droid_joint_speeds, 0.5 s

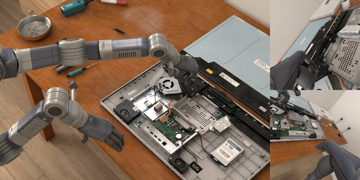R joints -71 56 39 97 -53 -99 6, 463 53 168, 0 0 -100, 100 0 0, 96, tips 15 -12 123, 21 106 124, 4 106 125, -13 107 122, -28 104 102. L joints 29 77 -57 26 48 -55 10, 741 406 66, 0 0 -100, -96 -27 0, 0, tips 21 -43 80, 18 -45 123, 6 -43 74, -10 -40 66, -22 -39 60. Torso joints 474. Camera 660 -754 1363, -7 65 -76, 100 7 -3

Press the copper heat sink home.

[0.00, -0.01, 0.00, 0.00, 0.01, 0.01, 0.00, 0.00, 0.000, 0.000, 0.000, 0.000, 0.000, 0.000, 0.000, 0.000, 0.000, 0.000, 0.000, 0.000, 0.000, 0.000, 0.000, 0.26, -0.23, -0.23, 1.11, -0.29, -0.46, 0.74, 1.00, 0.000, 0.000, 0.000, 0.000, 0.000, 0.000, 0.000, 0.000, 0.000, 0.000, 0.000, 0.000, 0.000, 0.000, 0.000, 0.003]
